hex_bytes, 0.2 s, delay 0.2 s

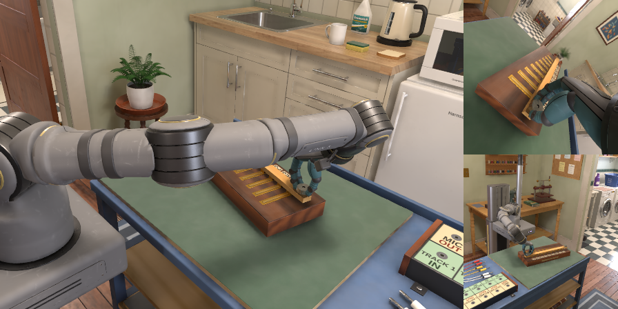R 169 449 667, 0 100 0, -50 0 86, 19, tips 13 25 104, 20 56 105, 5 57 105. Base. Camera 540, 2 49 87, 100 -5 0

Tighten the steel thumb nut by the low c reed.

8078017FC7ED806D64F358078347E67FF7E67F87F67E47F8800800800
